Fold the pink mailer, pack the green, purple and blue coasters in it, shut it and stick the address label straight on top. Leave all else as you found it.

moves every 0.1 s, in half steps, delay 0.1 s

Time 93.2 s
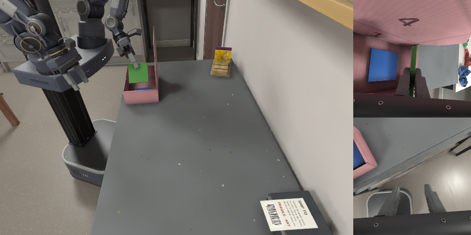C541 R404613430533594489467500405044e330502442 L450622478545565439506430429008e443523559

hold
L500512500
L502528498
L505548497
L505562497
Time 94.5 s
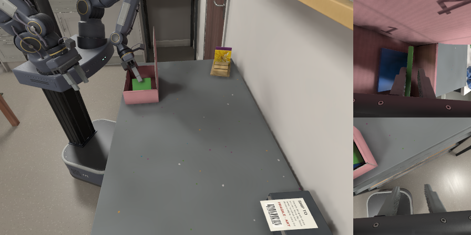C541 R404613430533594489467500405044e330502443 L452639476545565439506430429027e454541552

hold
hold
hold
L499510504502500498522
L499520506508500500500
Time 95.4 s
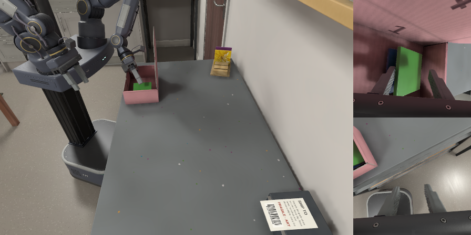C541 R404613430533594489467500405044e330502443 L452644478545570445506436423066e453541548

L495484515
L490464510506500501468
L486438515502500500500
L487422530502500498500
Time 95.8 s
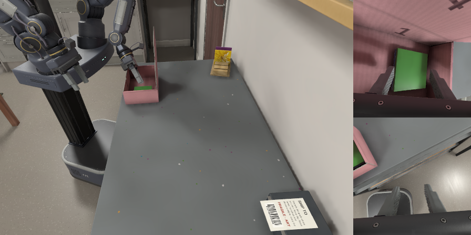C541 R404613430533594489467500405044e330502443 L450642481544576452506444417058e448533546

L499430563504502499500
L512446595508504500500
L524462618510504500500
L528470625508504500500
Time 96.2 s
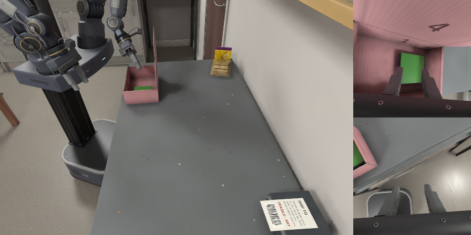C541 R404613430533594489467500405044e330502443 L450629490544577454505446416034e437517560

L530474627508506500500
L529474631510506500500
L529472631513504499500
L532472628511504498500
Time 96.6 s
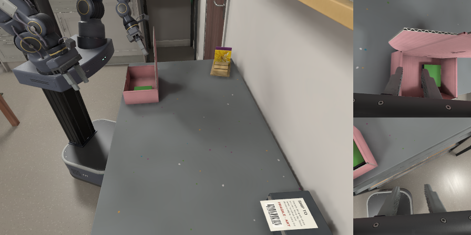C541 R404613430533594489468500405044e330502443 L456622519542580458501453412034e423508583

L543476614511506498500
L561484597513506499500
L587492562515506499500
L611498534516506499500
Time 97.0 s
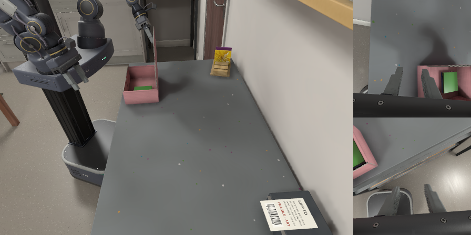C541 R404613430533594489467500405044e331502443 L465617543542583462497460408034e408504594

L625502517519508498500
L629502509519508498500
L629502507519508498500
L631502508519508498500
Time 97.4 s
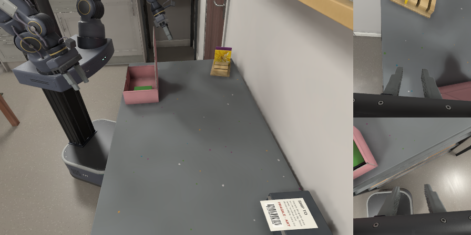C541 R404613430533594489467500405044e331502443 L490617548540587471492472404034e420507585

L629502507517508498500
L629502507517508498500e573552448
L631502508517508498500
L630502505517508496500
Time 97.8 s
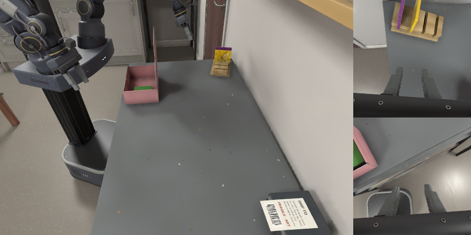C541 R404613430533594489467500405044e330502443 L518618550539590480485485402034e436516574

L625502509517508496500
L613500506515508497500
L585500504511506498500
L554500504507504497500
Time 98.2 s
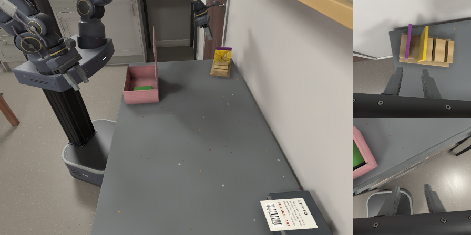C541 R404613430533594489467500405044e330502442 L542619551539591488480496402034e451533566

L526498504
hold
hold
hold
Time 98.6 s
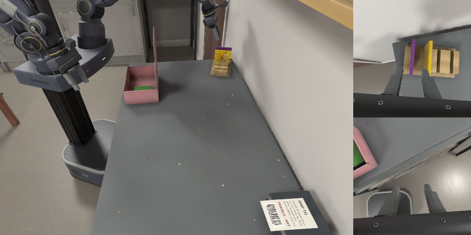C541 R404613430533594489467500405044e330502442 L552619552539592491477500403034e455540564

L507510497
L513526499500500500490
L519548498
L525558497
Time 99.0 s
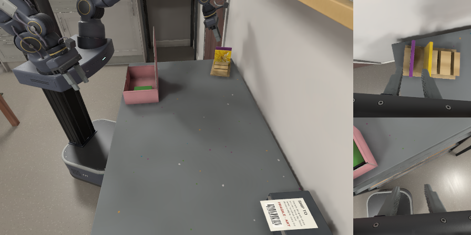C541 R404613430533594489467500405044e330502442 L553621552539591491477500403034e457543564

L526560495
L524552495
L515536497
L509522498
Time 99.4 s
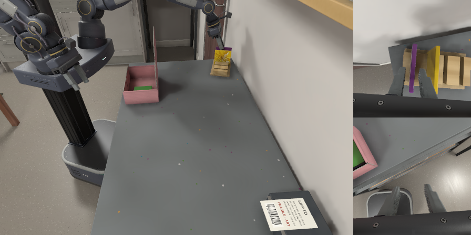C541 R404613430533594489467500405044e330502442 L559634551539592491477500403024e462556563

L502508500
hold
hold
L498498500500500500476
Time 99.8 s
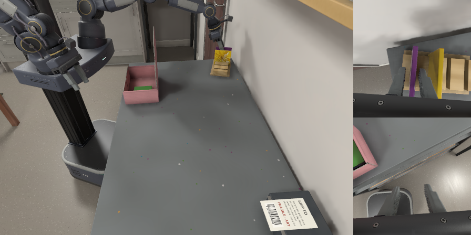C541 R404613430533594489467500405044e330502442 L561637551539592491477500403024e463560562

hold
L498498502
hold
hold
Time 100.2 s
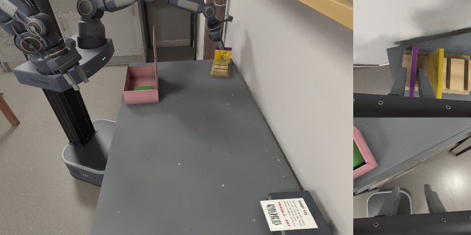C541 R404613430533594489467500405044e330502442 L561637551539592491477500403013e463561562

hold
hold
hold
L498490500
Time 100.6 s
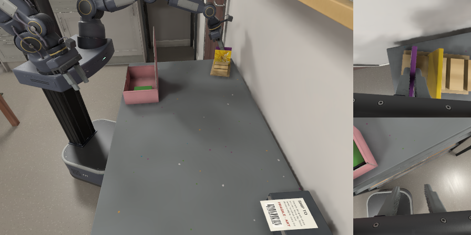C541 R404613430533594489467500405044e330502442 L561637551539592491477500403008e463561562

L498478500500500498500
L494456501499500496500
L489434502498500489500
L479412504498500481500
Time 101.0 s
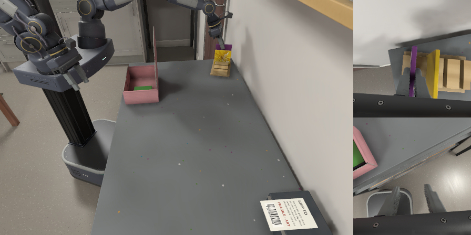C541 R404613430533594489467500405044e330502442 L560631551541591491477500403008e462557563

L464402505497498475500
L437408509497498477500
L414434512499498487500
L388462517497498503500
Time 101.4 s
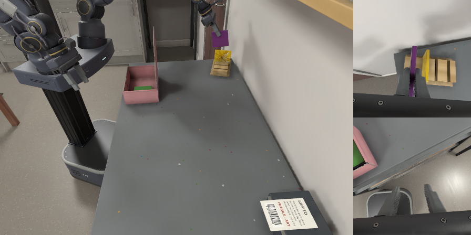C541 R404613430533594489467500405044e330502442 L553615552554583490478502402008e451532566

L371492521498496518500
L360506525499494524500
L353508526500494527500
L356508524498496526500
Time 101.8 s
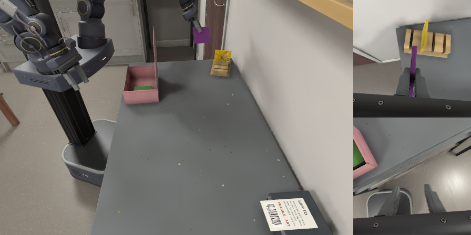C541 R404613430533594489467500405044e330502443 L524610556547588490482499402008e435515570

L356508524498496526500
L355508526498494526500
L354508524500494527500
L358508525500496527500
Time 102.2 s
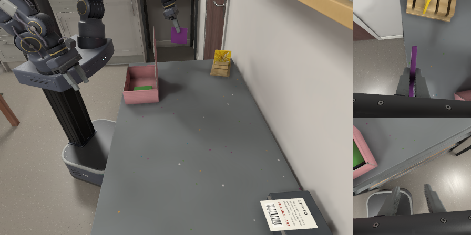C541 R404613430533594489467500405044e330502443 L494611561532594490486494401008e420505576

L358506525500496527500
L360506521498494526500
L367506510497494524500
L392508477490492516500
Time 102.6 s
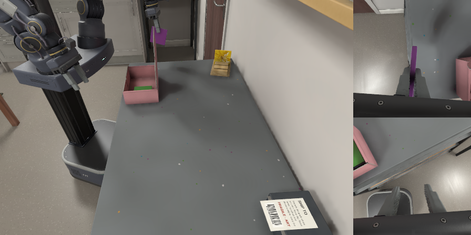C541 R404613430533594489467500405044e331502443 L466613565515598490490491401008e405500584

L426510437482492506500
L459514397476490497500
L480514373471488492500
L491514361468486487500
